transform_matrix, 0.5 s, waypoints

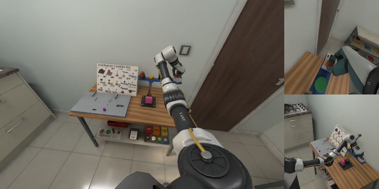R 419 -724 302, 21 -22 -95, -71 -70 0, 1, tips 18 34 124, 17 56 125, 7 45 62, -10 43 56, -22 41 51. Base. Head -41 36. Camera 91 -57 646, 56 -53 -63, -66 -75 5
matrix: 0.667 -0.715 0.211 0.419 -0.680 -0.700 -0.220 -0.724 0.305 0.003 -0.952 0.302; gripper: 0.001; thumb: 0.018 0.034 0.124; index: 0.017 0.056 0.125; middle: 0.007 0.045 0.062; ring: -0.010 0.043 0.056; little: -0.022 0.041 0.051
base: 0.000 0.000 0.000
head: -0.717 0.629

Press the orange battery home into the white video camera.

matrix: 0.670 -0.714 0.203 0.421 -0.686 -0.700 -0.200 -0.725 0.285 -0.006 -0.959 0.300; gripper: 0.000; thumb: 0.020 0.064 0.111; index: 0.022 0.027 0.110; little: -0.021 0.041 0.051
head: -0.715 0.629
